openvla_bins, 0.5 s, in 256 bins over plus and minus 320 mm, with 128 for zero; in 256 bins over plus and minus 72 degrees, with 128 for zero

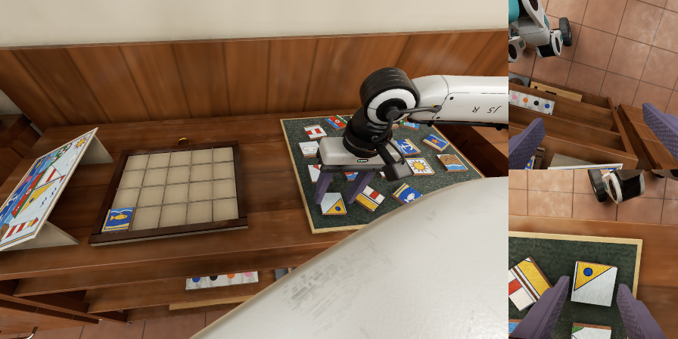R 186 64 502, 0 64 77, -100 1 -1, 63. L -416 174 91, 0 64 77, -87 38 -32, 128. Base. Head -30 50. Camera 466, 0 -64 -77

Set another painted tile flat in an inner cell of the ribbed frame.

128 131 131 127 128 129 46 128 128 128 128 128 128 255 128 128 128 128 128
